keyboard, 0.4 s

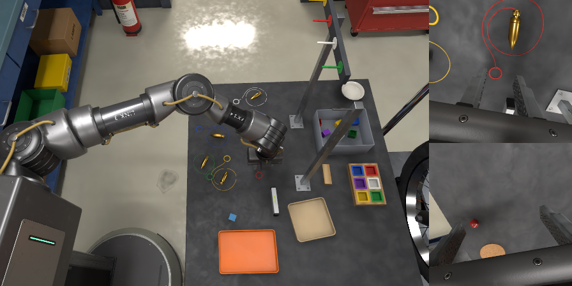R 56 937 -237, 0 100 0, 7 0 100, 110. L 127 1043 387, 0 100 0, 100 0 3, 40. Base. Camera 1099, -3 91 42, 100 4 0

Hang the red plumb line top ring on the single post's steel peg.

L> a4 f30 s14
